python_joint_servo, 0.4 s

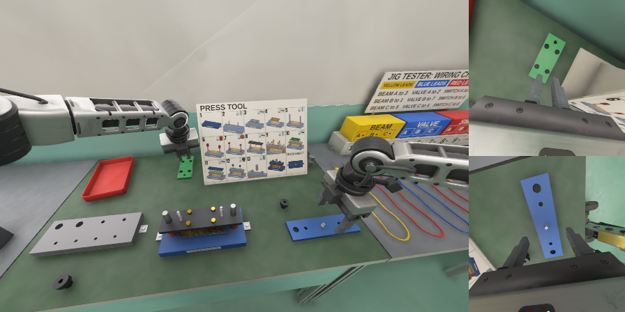R joints 93 74 -107 125 -97 78 -41, 341 -297 74, 0 0 -100, -100 -3 0, 74. L joints 98 19 -114 70 85 -65 -109, 607 128 104, 34 9 -94, 27 -96 0, 19. Torso joints 342. Base. Camera 125 -9 477, 78 -8 -62, -10 -99 0
right.servo_j([1.629, 1.297, -1.873, 2.177, -1.701, 1.359, -0.713])
right.gripper.move(0.074)
left.servo_j([1.712, 0.329, -1.985, 1.230, 1.477, -1.130, -1.909])
left.gripper.move(0.019)
torso.move(0.342)
base.move(0.000, 0.000, 0.000)

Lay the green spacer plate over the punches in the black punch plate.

right.servo_j([1.631, 1.298, -1.871, 2.179, -1.698, 1.362, -0.713])
left.servo_j([1.577, 0.305, -1.992, 1.004, 1.468, -0.907, -2.301])
torso.move(0.341)
